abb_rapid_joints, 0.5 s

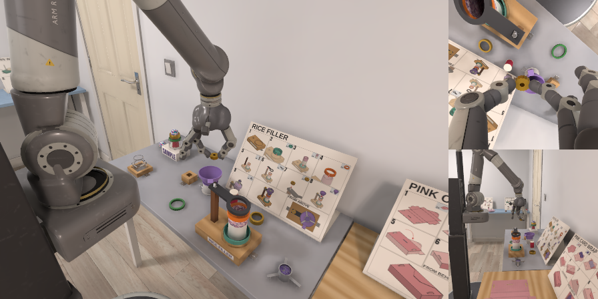R joints 31 3 12 134 -6 42 -146, 429 -107 260, 12 3 -99, -38 92 -2, 22, tips 0 -25 175, 30 95 176, 0 20 177, -30 95 176. Torso joints 808. Camera -120 -501 654, 73 47 -49, 56 -83 3
MoveAbsJ [30.8,3.1,12.2,134.5,-6.2,42.5,-145.7], vmax, fine, tool0;
g_MoveTo 21.7;
Set_thumb [0.0,-25.3,175.4];
Set_index [30.3,95.4,175.7];
Set_middle [0.0,19.7,176.8];
Set_ring [-30.3,95.0,176.3];
Set_torso [807.8];

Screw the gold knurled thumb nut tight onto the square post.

MoveAbsJ [36.8,0.4,6.5,140.4,-1.8,40.4,-164.0], vmax, fine, tool0;
g_MoveTo 6.8;
Set_thumb [0.0,-16.0,172.4];
Set_index [30.3,95.0,175.9];
Set_middle [0.0,8.2,172.8];
Set_ring [-30.3,95.4,176.3];
